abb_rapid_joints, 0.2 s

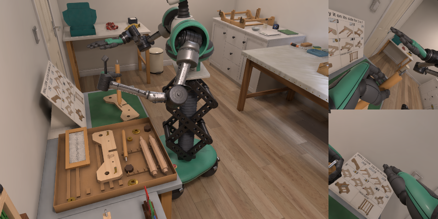R joints 54 24 -57 126 8 -80 52, 479 52 295, 48 20 -85, 80 30 52, 30, tips 55 104 74, 27 143 97, 4 154 102, -18 145 98, -40 121 88. L joints 23 43 -4 94 115 -91 15, 409 197 249, -60 -74 -30, -79 59 13, 18, tips 15 -30 124, 21 -63 126, 4 -63 125, -13 -62 122, -28 -59 109. Torso joints 296. Base. Camera 281 1338 750, -9 -84 -54, -99 11 0
T_ROB_R: MoveAbsJ [54.5,24.4,-57.2,126.4,8.4,-79.8,52.4], vmax, fine, tool0;
T_ROB_R: g_MoveTo 29.7;
T_ROB_R: Set_thumb [55.4,103.7,74.2];
T_ROB_R: Set_index [27.0,143.3,97.3];
T_ROB_R: Set_middle [4.4,153.6,101.9];
T_ROB_R: Set_ring [-17.9,144.6,97.6];
T_ROB_R: Set_little [-39.6,121.2,87.5];
T_ROB_L: MoveAbsJ [22.5,43.0,-3.6,94.3,115.0,-90.9,15.0], vmax, fine, tool0;
T_ROB_L: g_MoveTo 18.0;
T_ROB_L: Set_thumb [15.2,-29.9,124.2];
T_ROB_L: Set_index [20.8,-62.8,125.7];
T_ROB_L: Set_middle [3.7,-62.9,125.2];
T_ROB_L: Set_ring [-12.9,-61.7,121.5];
T_ROB_L: Set_little [-27.8,-59.0,109.3];
Set_torso [296.0];
Set_base [0.0,0.0,0.0];

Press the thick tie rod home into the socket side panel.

T_ROB_R: MoveAbsJ [55.2,21.1,-58.4,128.4,9.5,-86.3,52.3], vmax, fine, tool0;
T_ROB_R: g_MoveTo 29.8;
T_ROB_R: Set_thumb [55.7,103.9,74.6];
T_ROB_R: Set_index [27.1,143.3,97.2];
T_ROB_R: Set_middle [4.2,153.2,102.0];
T_ROB_R: Set_ring [-17.7,144.4,97.5];
T_ROB_R: Set_little [-39.9,123.2,85.2];
T_ROB_L: MoveAbsJ [27.0,33.7,-9.6,88.8,116.4,-89.9,14.2], vmax, fine, tool0;
T_ROB_L: g_MoveTo 3.3;
T_ROB_L: Set_thumb [16.4,-54.8,115.2];
T_ROB_L: Set_index [20.2,-47.5,120.5];
T_ROB_L: Set_middle [4.1,-57.8,122.2];
T_ROB_L: Set_ring [-12.4,-57.6,120.2];
